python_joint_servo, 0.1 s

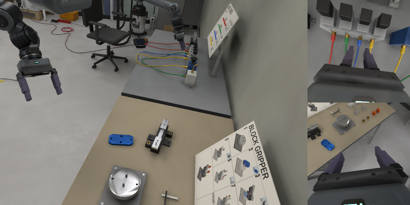R joints 9 113 -39 133 -25 -39 -57, 415 -508 1081, 64 -31 -70, -26 -95 18, 94. L joints 33 66 -36 70 -56 -22 -88, 546 608 933, 40 14 -90, 31 -95 0, 32. Torso joints 507. Base. Camera 980 -876 1556, -30 73 -62, 88 46 13
right.servo_j([0.162, 1.972, -0.688, 2.324, -0.443, -0.675, -0.989])
right.gripper.move(0.094)
left.servo_j([0.584, 1.146, -0.637, 1.227, -0.973, -0.381, -1.537])
left.gripper.move(0.032)
torso.move(0.507)
base.move(0.000, 0.000, 0.000)

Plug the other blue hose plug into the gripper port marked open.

right.servo_j([0.162, 1.972, -0.687, 2.324, -0.444, -0.677, -0.988])
left.servo_j([0.399, 1.347, -0.574, 1.519, -0.951, -0.329, -1.304])
